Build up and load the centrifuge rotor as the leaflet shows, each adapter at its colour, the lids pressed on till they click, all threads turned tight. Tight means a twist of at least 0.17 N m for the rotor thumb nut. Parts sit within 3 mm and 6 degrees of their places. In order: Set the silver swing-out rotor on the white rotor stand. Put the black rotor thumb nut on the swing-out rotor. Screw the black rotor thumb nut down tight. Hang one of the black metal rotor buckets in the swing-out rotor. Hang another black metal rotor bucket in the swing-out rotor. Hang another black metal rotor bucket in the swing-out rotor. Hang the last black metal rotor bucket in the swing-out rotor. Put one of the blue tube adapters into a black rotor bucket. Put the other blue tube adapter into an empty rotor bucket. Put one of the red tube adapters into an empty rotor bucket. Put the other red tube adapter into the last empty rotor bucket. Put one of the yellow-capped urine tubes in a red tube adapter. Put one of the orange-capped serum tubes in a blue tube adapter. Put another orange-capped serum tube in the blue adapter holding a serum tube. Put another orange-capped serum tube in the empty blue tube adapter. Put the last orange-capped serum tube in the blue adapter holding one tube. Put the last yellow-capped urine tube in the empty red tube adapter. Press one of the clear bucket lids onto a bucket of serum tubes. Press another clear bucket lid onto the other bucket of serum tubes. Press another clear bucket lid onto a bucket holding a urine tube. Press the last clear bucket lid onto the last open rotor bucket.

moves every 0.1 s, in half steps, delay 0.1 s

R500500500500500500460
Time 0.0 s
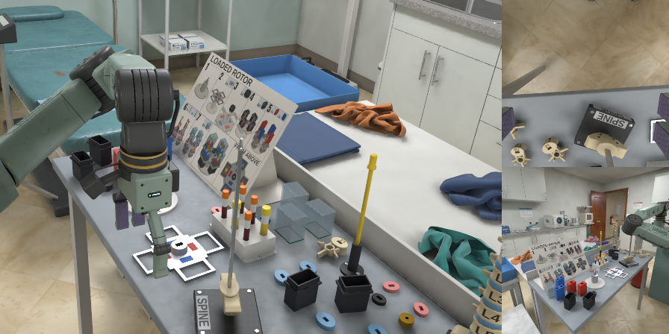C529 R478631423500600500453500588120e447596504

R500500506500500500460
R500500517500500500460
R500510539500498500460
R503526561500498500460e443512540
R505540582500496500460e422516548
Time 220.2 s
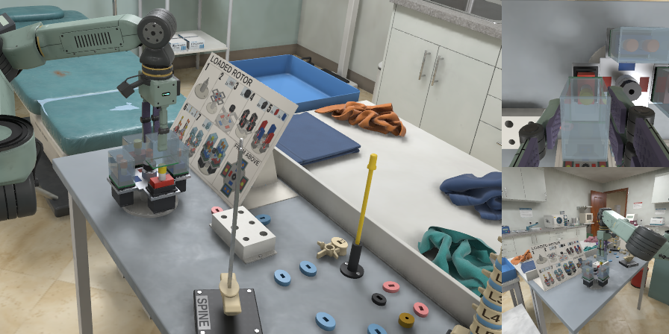C529 R467642538501600502446499584040e380605538

R496552491516500496500
R498556494
R499548496504500499500
R500534500
R500522500
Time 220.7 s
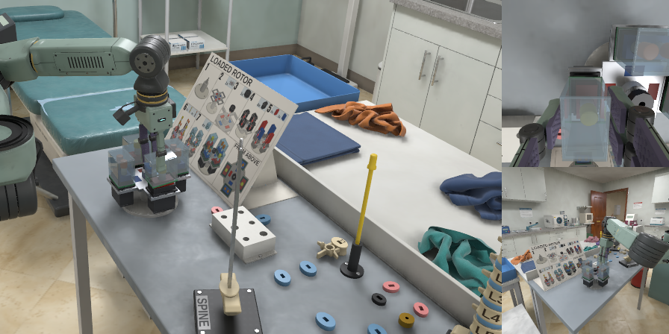C529 R467655537503599510445493584040e376609538

R499512503
R499506503
R500504504
R501504504
R502502506494500500500
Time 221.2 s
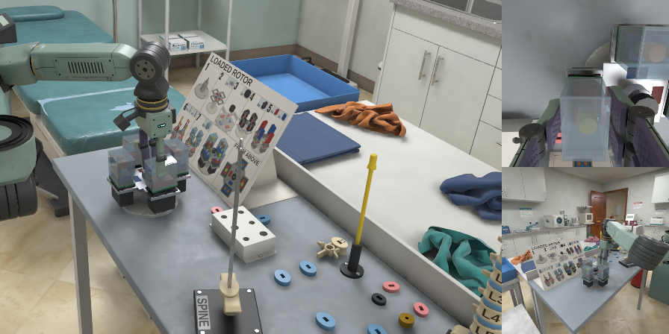C529 R467657537503599510445494584040e376611538

R502502506490500502500
R502504506486500503500
R502504506489500504500
R501502504493500503500
hold
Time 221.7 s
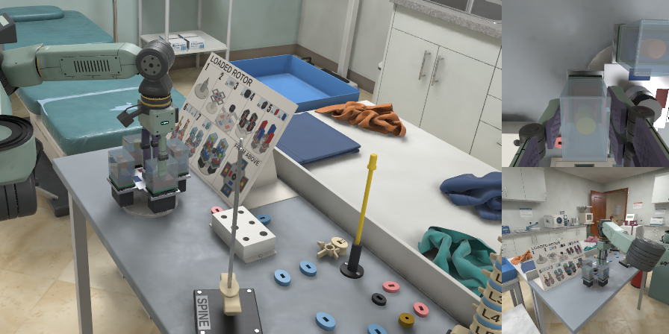C529 R467658539501600501446500584040e377613539

hold
hold
R500500500500500500512
hold
hold
hold
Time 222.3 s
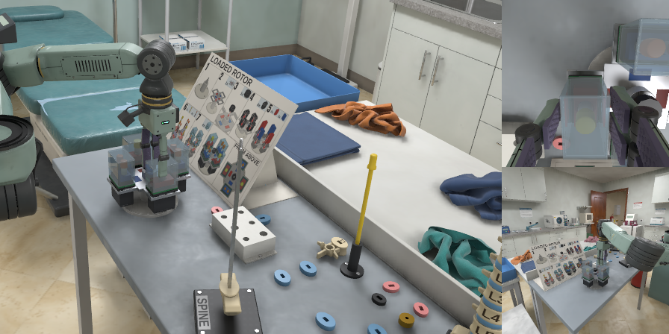C529 R467658539501600500446500584048e378613540

R500492500
R500480500
R500470500
R500468500
R500476500498500501500
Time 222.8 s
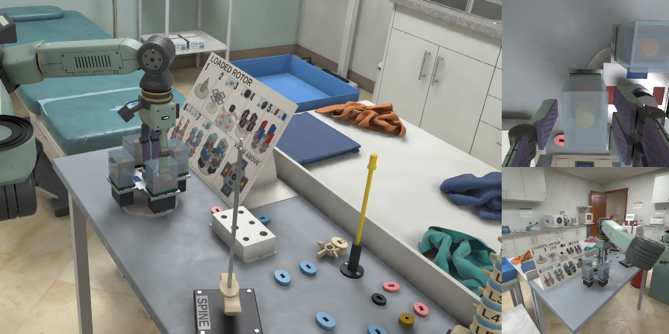C529 R467655539501600500446500584052e378612539

R500488500
hold
hold
R500500500501500502460
hold
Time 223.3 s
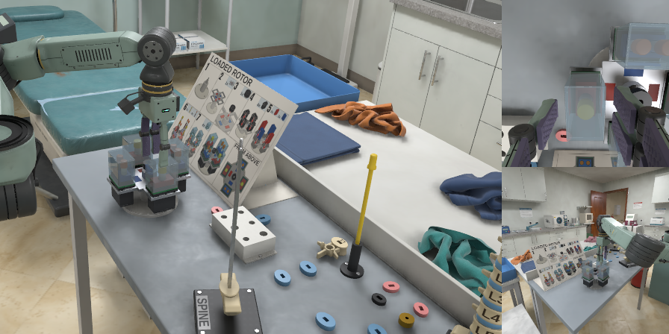C529 R467651539500600499445501584052e379610539

hold
hold
hold
hold
hold
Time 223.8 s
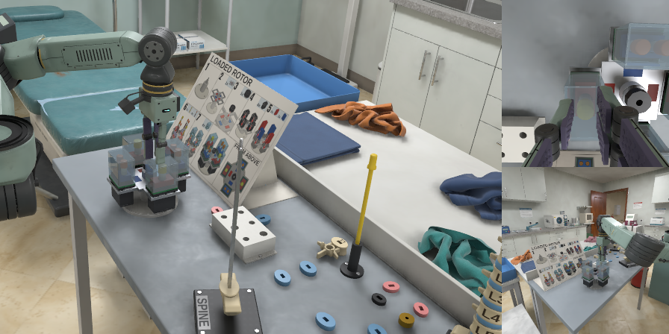C529 R467651539500600500445500584017e379610539

hold
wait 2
R500508500
R500514500
R500520500
R500522500
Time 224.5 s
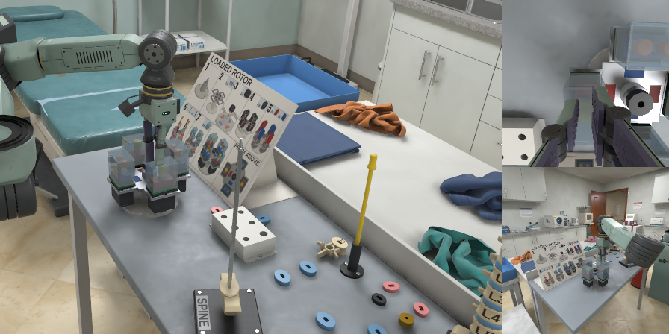C529 R467653539500600500446500584012e379610539

R500524500
R500530500
hold
R498530501498500501500
hold
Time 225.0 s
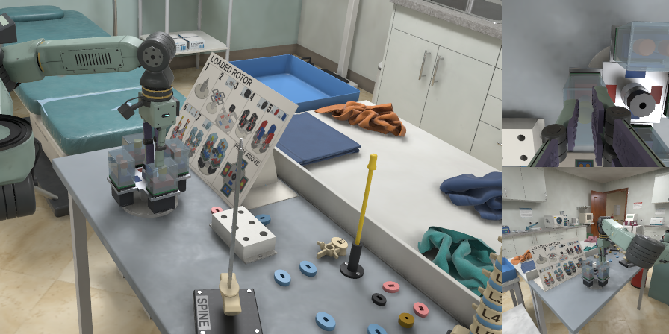C529 R467654538500600501446499584012e379611539

hold
R501514502
R501502502
R500500500
R498498501
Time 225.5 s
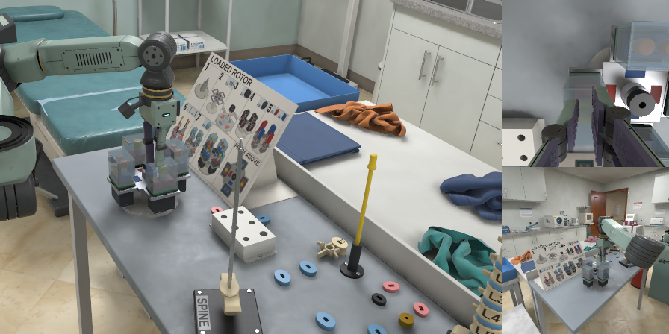C529 R467654539500600500446500584012e379611539

R496492495e494490496
R491480488500500500540
R480464471500500500540
R469454454500500500540
R458448437500500500540
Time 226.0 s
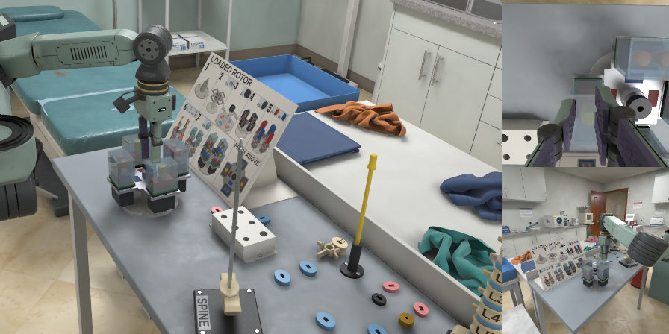C529 R464649535500600500446500584022e377608538

R453446431500500500540
R453450431498500501540
R456456438498500501537e467476472
R469470454
R480480471
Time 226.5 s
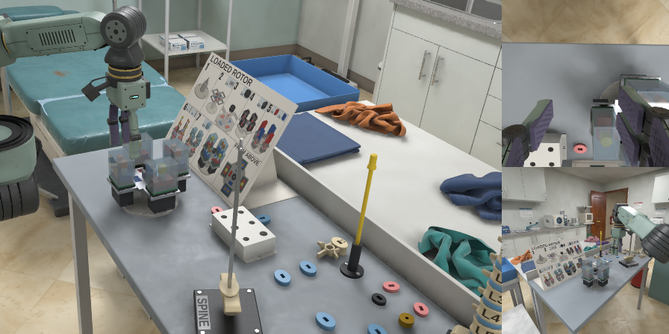C529 R453636519501600501445500584065e368603532

R492490486
R497498497
hold
hold
hold
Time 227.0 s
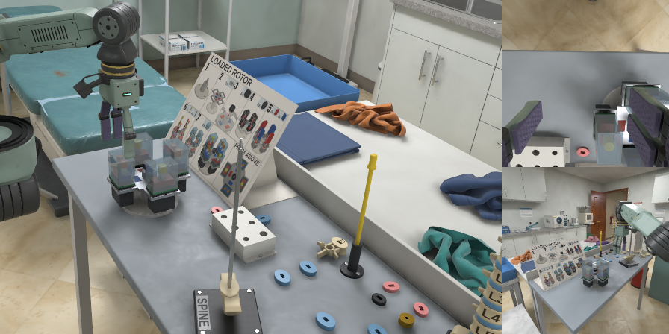C529 R451635516500600500446500584080e367601530

hold
hold
hold
hold
hold
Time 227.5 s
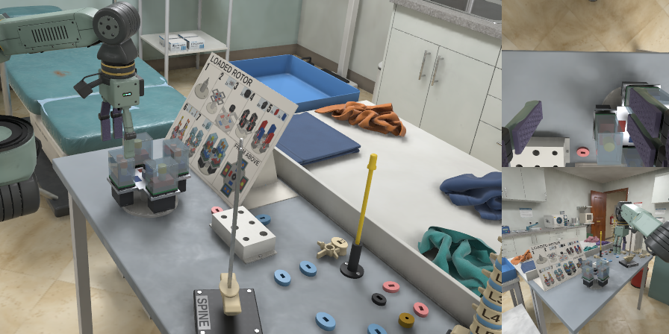C529 R452635516500600500446500584080e367601530

hold
hold
hold
hold
hold
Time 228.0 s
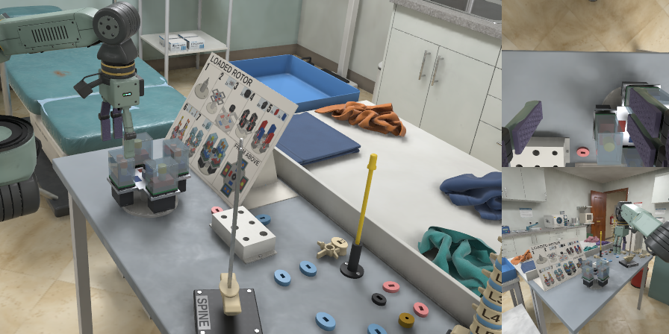C529 R452635516500600500446500584080e367601530

done
